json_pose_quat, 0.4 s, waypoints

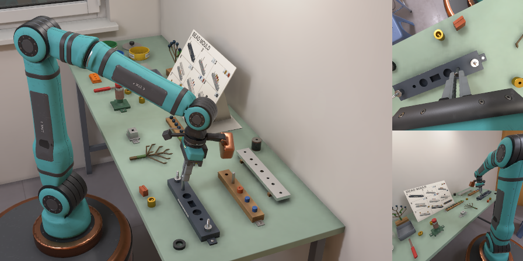R 449 -292 77, -21 1 -98, 5 100 0, 9. Camera 130 -1571 1050, 23 82 -52, 97 -26 1
{"arm": {"position": [0.449, -0.292, 0.077], "rotation": [0.104, -0.023, -0.994, -0.002], "gripper": 0.009}}

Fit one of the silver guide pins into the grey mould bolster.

{"arm": {"position": [0.450, -0.291, 0.064], "gripper": 0.000}}
